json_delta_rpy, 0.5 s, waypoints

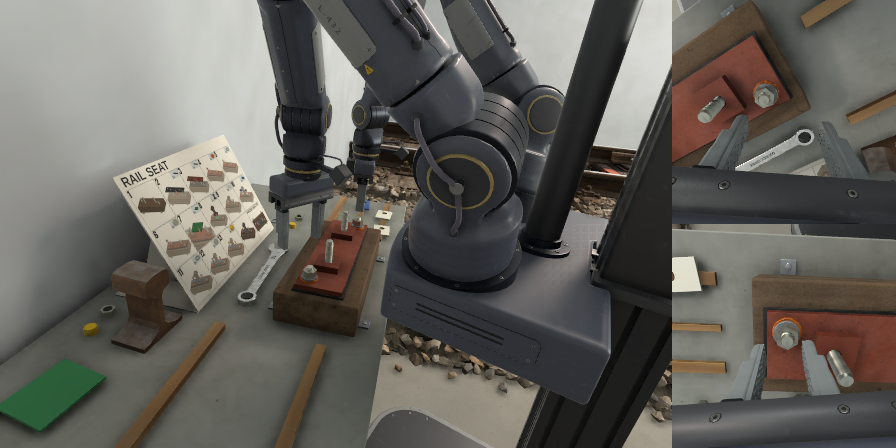R 390 -170 150, 0 0 -100, -47 89 0, 33. L 348 137 186, 0 0 -100, 25 97 1, 66. Base. Camera -42 660 514, 47 -78 -42, -84 -54 8

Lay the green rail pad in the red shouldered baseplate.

{"right": {"position": {"x": 9.5, "y": -47.7, "z": 23.7}, "rotation": {"roll": -0.4, "pitch": -0.2, "yaw": 42.1}}, "left": {"position": {"x": 56.2, "y": 127.8, "z": -3.6}, "rotation": {"roll": -0.1, "pitch": 0.1, "yaw": 39.8}, "grip": 1.00}, "base": {"forward": 0.0, "left": -0.1, "turn_left": 0.0}}
